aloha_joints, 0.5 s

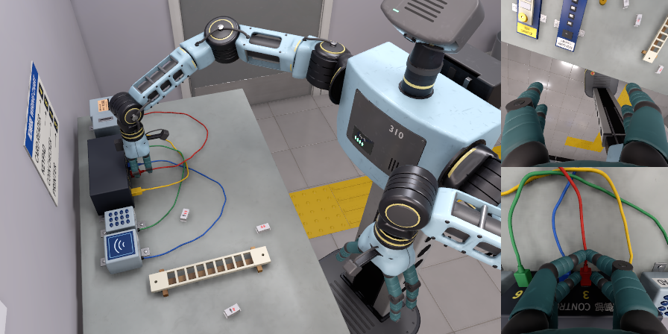R joints 98 61 -119 69 -78 71 112, 512 -463 51, 0 0 -100, 29 96 0, 0, tips 18 -3 130, 19 6 132, -19 15 131, -19 -12 131. L joints 138 64 -110 126 -60 98 -30, 341 225 295, 0 0 -100, 0 -100 0, 112, tips 19 66 131, 19 -66 131, -19 -66 131, -19 66 131. Torso joints 721. Base. Camera 722 421 983, -37 -57 -74, -83 55 0
[2.410, 1.119, -1.920, 2.196, -1.044, 1.706, -0.520, 1.00, 0.019, 0.066, 0.131, 0.019, -0.066, 0.131, -0.019, -0.066, 0.131, -0.019, 0.066, 0.131, 1.704, 1.061, -2.083, 1.205, -1.359, 1.231, 1.956, 0.00, 0.018, -0.003, 0.130, 0.019, 0.006, 0.132, -0.019, 0.015, 0.131, -0.019, -0.012, 0.131, 0.721, 0.000, 0.000, 0.000]

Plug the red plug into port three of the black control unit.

[2.401, 1.104, -1.923, 2.181, -1.047, 1.701, -0.525, 1.00, 0.019, 0.066, 0.131, 0.019, -0.066, 0.131, -0.019, -0.066, 0.131, -0.019, 0.066, 0.131, 1.671, 1.002, -2.068, 1.100, -1.329, 1.224, 1.912, 0.00, 0.018, 0.032, 0.100, 0.019, -0.042, 0.077, -0.019, -0.035, 0.084, -0.019, 0.036, 0.083, 0.721, 0.000, 0.000, 0.000]
